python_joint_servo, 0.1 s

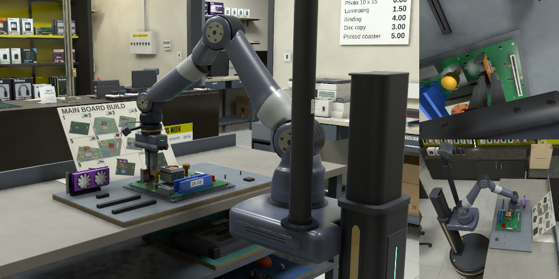R joints -13 45 78 0 57 103, 548 115 79, 0 0 -100, 100 1 0, 9. Torso joints 533. Base. Camera -766 1138 469, 71 -69 -17, -70 -72 0
arm.servo_j([-0.230, 0.778, 1.363, 0.000, 0.998, 1.794])
arm.gripper.move(0.009)
torso.move(0.533)
base.move(0.000, 0.000, 0.000)

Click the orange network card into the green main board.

arm.servo_j([-0.231, 0.792, 1.367, 0.000, 0.982, 1.794])
arm.gripper.move(0.007)
